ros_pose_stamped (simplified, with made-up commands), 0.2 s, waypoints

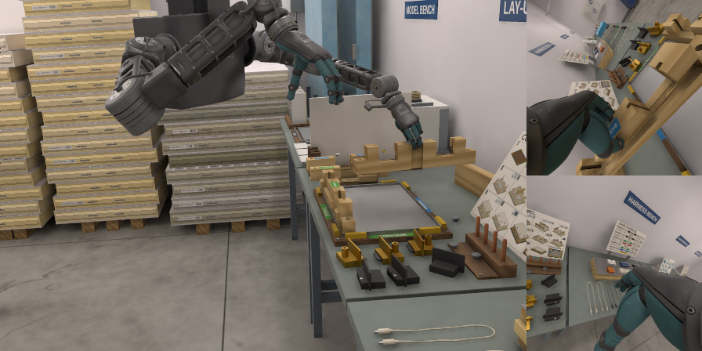R 581 -258 483, 0 0 -100, 100 0 0, 96, tips 15 -12 123, 21 106 124, 4 106 125, -13 107 122. L 523 453 210, 29 30 -91, -70 71 1, 24, tips 17 -29 123, 23 -68 125, 7 -67 125, -11 -43 56. Base. Camera 1168 -1196 657, -59 75 -30, 80 60 -6
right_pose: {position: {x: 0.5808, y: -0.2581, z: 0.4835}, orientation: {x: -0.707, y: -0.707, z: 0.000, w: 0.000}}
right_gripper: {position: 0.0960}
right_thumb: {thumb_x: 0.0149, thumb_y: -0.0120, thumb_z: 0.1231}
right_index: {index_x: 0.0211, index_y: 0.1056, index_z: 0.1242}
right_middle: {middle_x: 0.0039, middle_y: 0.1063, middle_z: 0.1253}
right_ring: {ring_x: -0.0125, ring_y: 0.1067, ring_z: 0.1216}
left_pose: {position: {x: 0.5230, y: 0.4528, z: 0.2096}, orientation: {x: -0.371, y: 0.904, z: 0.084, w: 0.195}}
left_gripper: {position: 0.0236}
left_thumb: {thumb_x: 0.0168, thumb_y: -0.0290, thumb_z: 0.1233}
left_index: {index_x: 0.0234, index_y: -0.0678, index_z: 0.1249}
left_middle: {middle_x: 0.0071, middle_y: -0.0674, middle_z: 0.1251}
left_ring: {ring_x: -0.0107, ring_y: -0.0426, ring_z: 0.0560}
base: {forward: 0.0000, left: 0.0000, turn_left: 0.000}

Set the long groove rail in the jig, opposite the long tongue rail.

right_pose: {position: {x: 0.5811, y: -0.2579, z: 0.4837}, orientation: {x: -0.707, y: -0.707, z: 0.000, w: 0.000}}
left_pose: {position: {x: 0.5235, y: 0.4387, z: 0.2103}, orientation: {x: -0.275, y: 0.939, z: 0.059, w: 0.198}}
left_gripper: {position: 0.0088}
left_thumb: {thumb_x: 0.0200, thumb_y: -0.0653, thumb_z: 0.1061}
left_index: {index_x: 0.0211, index_y: -0.0483, index_z: 0.1184}
left_middle: {middle_x: 0.0055, middle_y: -0.0473, middle_z: 0.1163}
left_ring: {ring_x: -0.0108, ring_y: -0.0426, ring_z: 0.0560}
